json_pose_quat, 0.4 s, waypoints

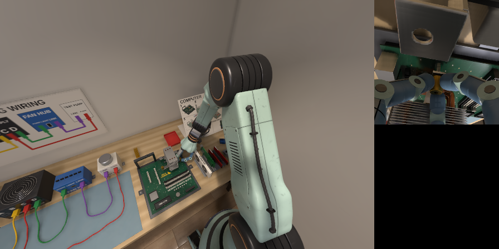R 392 26 51, -1 49 -87, -95 28 16, 12, tips 0 -11 145, 10 7 145, -14 10 148. Base. Camera 44 171 697, 63 -33 -70, -47 -88 0
{"arm": {"position": [0.392, 0.026, 0.051], "rotation": [0.143, -0.565, 0.786, 0.207], "gripper": 0.012, "thumb": [0.000, -0.011, 0.145], "index": [0.010, 0.007, 0.145], "middle": [-0.014, 0.010, 0.148]}, "base": [0.000, 0.000, 0.000]}

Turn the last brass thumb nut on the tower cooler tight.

{"arm": {"rotation": [0.221, -0.839, 0.479, 0.131], "gripper": 0.029, "thumb": [0.000, -0.022, 0.146], "index": [0.020, 0.011, 0.146], "middle": [-0.021, 0.013, 0.147]}}
